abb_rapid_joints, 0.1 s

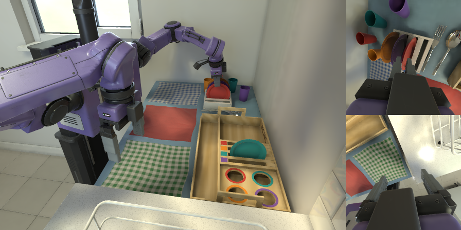R joints 155 70 54 129 -16 -123 97, 348 -260 1067, 0 0 -100, 0 -100 0, 94. L joints 150 79 33 124 -56 -124 97, 410 417 952, 4 39 -92, 27 -89 -37, 16. Torso joints 691. Base. Camera 621 -588 1405, -35 77 -54, 92 40 -2
T_ROB_R: MoveAbsJ [155.4,70.5,53.7,128.9,-16.1,-122.6,96.6], vmax, fine, tool0;
T_ROB_R: g_MoveTo 94.0;
T_ROB_L: MoveAbsJ [150.2,79.1,33.2,124.3,-56.2,-124.4,97.1], vmax, fine, tool0;
T_ROB_L: g_MoveTo 16.0;
Set_torso [691.5];
Set_base [0.0,0.0,0.0];

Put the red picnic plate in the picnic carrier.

T_ROB_L: g_MoveTo 13.3;
